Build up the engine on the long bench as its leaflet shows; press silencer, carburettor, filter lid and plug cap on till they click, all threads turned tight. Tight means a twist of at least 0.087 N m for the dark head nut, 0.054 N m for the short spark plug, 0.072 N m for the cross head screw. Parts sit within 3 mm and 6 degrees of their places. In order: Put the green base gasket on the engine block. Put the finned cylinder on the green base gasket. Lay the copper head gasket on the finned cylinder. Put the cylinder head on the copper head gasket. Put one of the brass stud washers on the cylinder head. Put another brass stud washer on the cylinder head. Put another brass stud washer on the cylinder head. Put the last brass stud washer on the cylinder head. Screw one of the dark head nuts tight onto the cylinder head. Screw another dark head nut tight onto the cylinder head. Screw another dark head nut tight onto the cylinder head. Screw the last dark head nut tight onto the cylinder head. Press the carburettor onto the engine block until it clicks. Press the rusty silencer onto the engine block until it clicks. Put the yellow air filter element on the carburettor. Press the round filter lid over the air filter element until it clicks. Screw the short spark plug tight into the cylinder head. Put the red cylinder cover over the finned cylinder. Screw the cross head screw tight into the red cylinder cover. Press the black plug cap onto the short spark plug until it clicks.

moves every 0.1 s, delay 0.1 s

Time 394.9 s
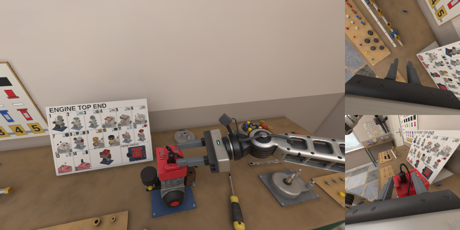C534 R506577315404528508508499600048e619548276 L359560301478596520560497580023e371532223

R535475497
R530472498
R526473498
R519481499
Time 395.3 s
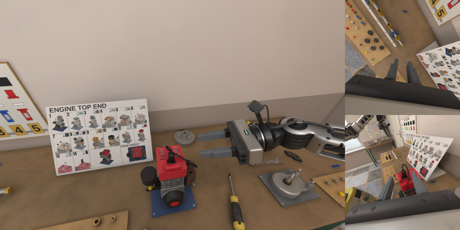C534 R521566314404528508508499600048e626540263 L359560301478596520560497580023e371532223

R512489499
R505494500
hold
R500500500
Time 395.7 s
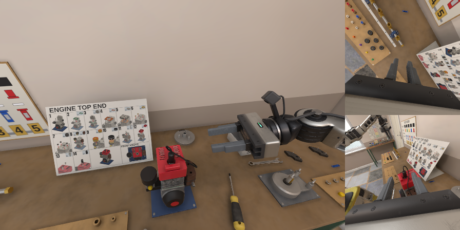C534 R525561313404528508508499600048e627537257 L359560301478596520560497580023e371532223

hold
hold
hold
hold
